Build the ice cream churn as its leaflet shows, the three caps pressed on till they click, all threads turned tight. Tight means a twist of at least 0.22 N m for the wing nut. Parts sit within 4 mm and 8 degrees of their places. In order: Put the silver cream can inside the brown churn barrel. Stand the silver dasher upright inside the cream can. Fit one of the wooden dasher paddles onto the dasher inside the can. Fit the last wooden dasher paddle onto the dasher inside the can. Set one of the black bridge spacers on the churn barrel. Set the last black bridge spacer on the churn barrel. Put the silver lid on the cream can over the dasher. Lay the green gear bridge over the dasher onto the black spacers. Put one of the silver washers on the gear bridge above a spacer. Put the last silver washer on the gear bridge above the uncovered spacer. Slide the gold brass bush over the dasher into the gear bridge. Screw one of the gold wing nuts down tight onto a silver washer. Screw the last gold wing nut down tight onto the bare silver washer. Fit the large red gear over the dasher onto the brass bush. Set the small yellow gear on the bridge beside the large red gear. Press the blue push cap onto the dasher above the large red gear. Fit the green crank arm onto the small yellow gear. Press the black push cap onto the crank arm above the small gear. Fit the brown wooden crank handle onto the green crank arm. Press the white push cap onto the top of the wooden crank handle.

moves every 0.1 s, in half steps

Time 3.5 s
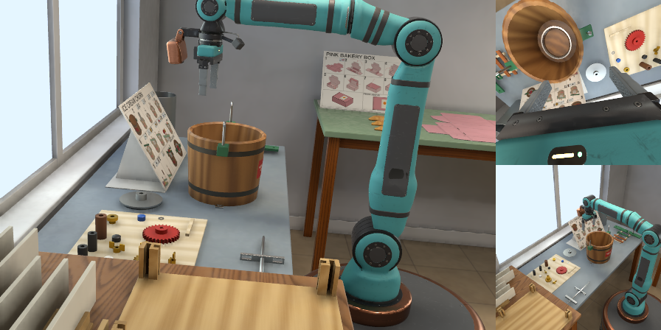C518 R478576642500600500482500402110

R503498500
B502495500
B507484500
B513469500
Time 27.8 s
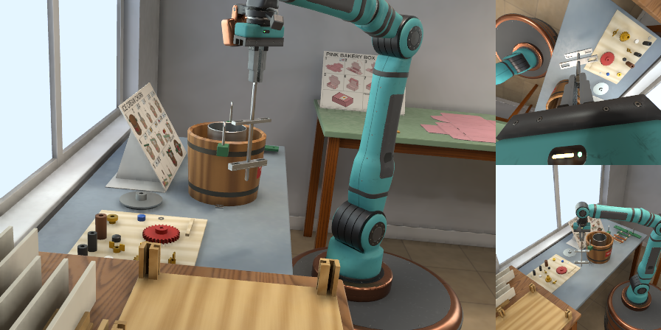C518 R508553578500600500422500437007

R477446645500450500500
R477448645502450501500
R477450645500452503500
R476452647502454501500
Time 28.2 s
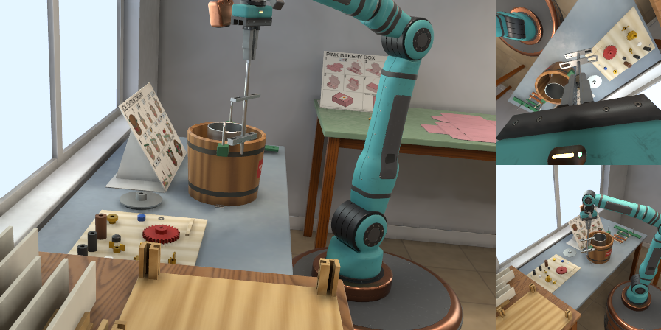C518 R504544603500600500445500416007

R475456648502454501500
R475460648502456501500
R477464649502458501500
R477468649500462500500
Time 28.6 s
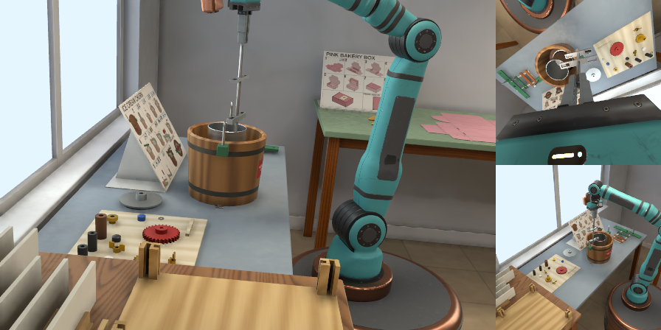C518 R499537630500600500470500405007

R475476651500464500500
R476484647502468501500
R479502629502474501500
R484518605502480501500
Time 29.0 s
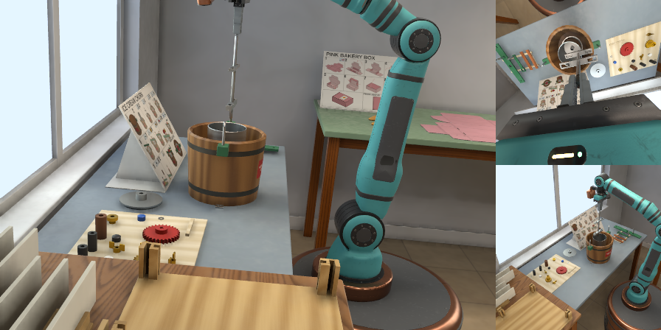C518 R495535655500600500490500401007

R489530569
R494534535502492501500
R499524512
R500510503
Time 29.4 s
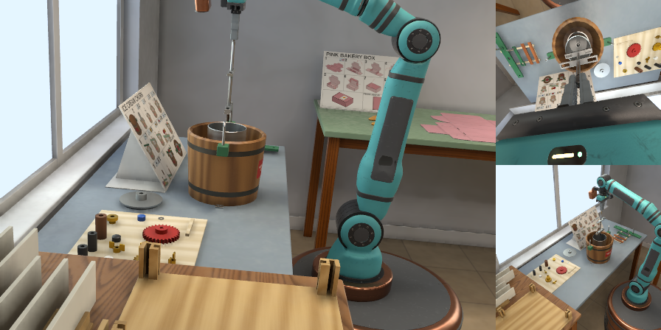C518 R493540664500600500496500400007

hold
hold
hold
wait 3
R503512500
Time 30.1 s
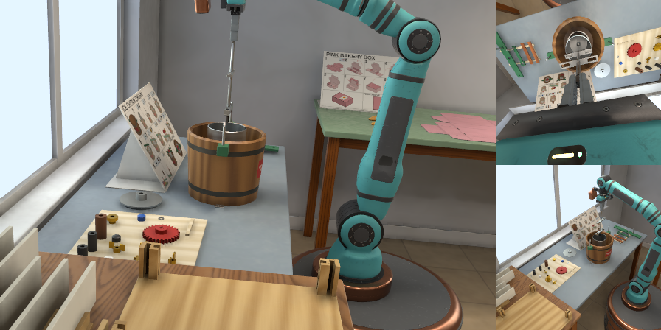C518 R493541664500600500496500400007

R502530501
R500554500500500497500
R500574500
R500588500
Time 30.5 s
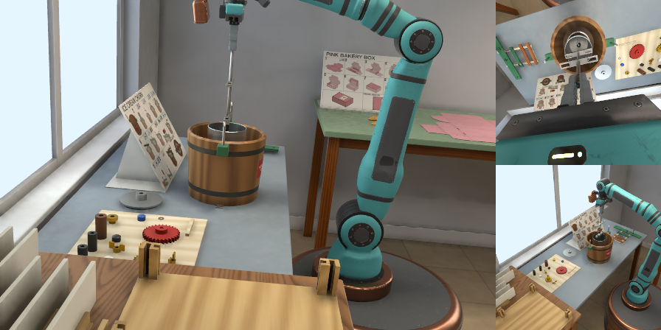C518 R492550664501600500496500400007

R503594500
R504594501
R503596500
R503596500
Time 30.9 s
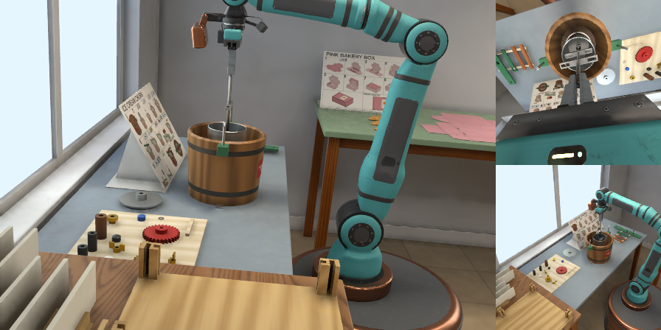C518 R493568664501600500496500400007

R503596500
R503590500
R503584500
R503568500
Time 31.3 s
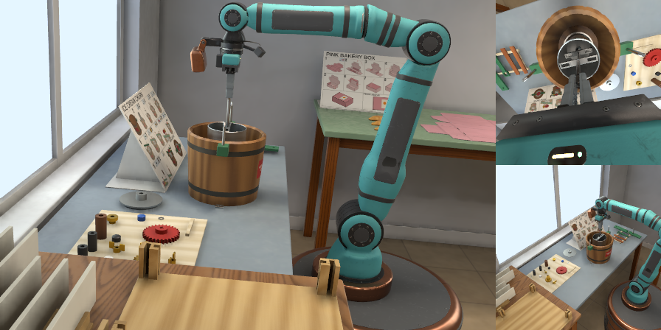C518 R493585664501600500496500400007

R503550500
R502532501
R502522501
R500512500
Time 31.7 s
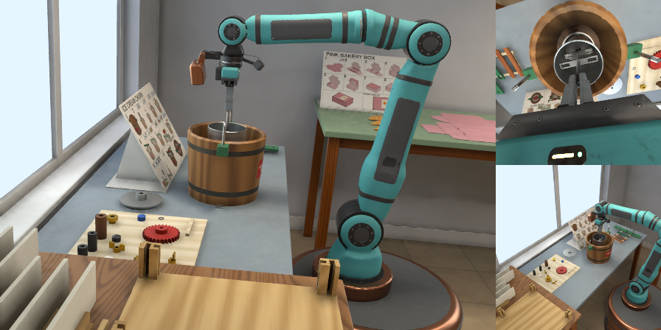C518 R493593664501600500496500400007

R501504498
hold
hold
hold
R503496500
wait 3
R502498501500500500519
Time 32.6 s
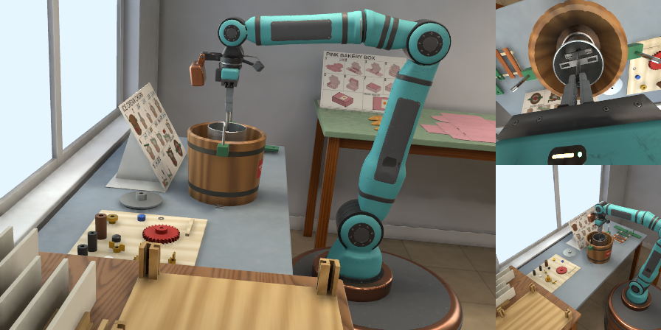C518 R493593664501600500496500400007

R502500501
hold
R501500498
R501494498
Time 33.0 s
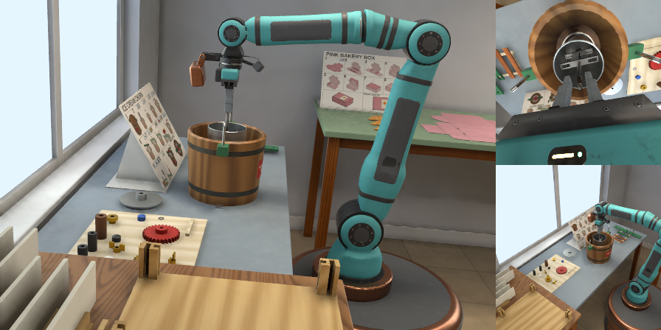C518 R493594664501600500496500400026

R503476500
R503458502
R504442505
R507444520500500503500
